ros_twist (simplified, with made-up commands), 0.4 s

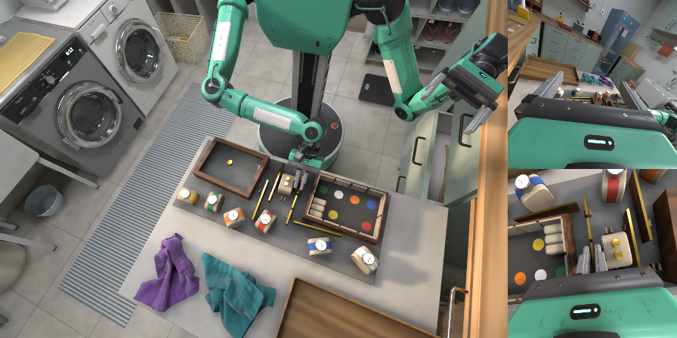R 616 173 67, 61 1 -79, 1 -100 0, 10. L 462 456 396, 93 -35 -7, -32 -91 27, 110. Camera 945 240 884, -36 -27 -89, -39 91 -12

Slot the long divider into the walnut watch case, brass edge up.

right_twist: {linear: {x: 0.001, y: 0.000, z: -0.026}, angular: {x: 0.00, y: 0.00, z: 0.00}}
right_gripper: {position: 0.010}
left_twist: {linear: {x: 0.000, y: 0.000, z: 0.000}, angular: {x: 0.00, y: 0.00, z: 0.00}}
left_gripper: {position: 0.110}
